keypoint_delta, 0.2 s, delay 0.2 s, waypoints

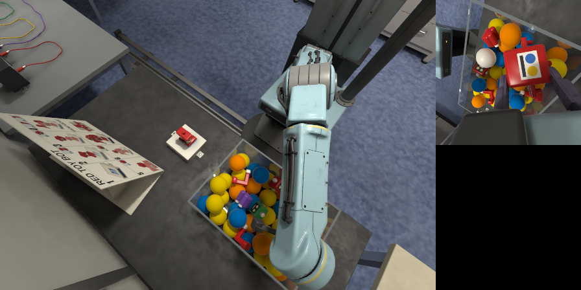R 207 564 13, 34 92 19, -7 23 -97, 57. Base. Camera 763, 1 91 41, 100 -1 0

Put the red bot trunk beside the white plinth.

R475496534511502480491500501 B500500500
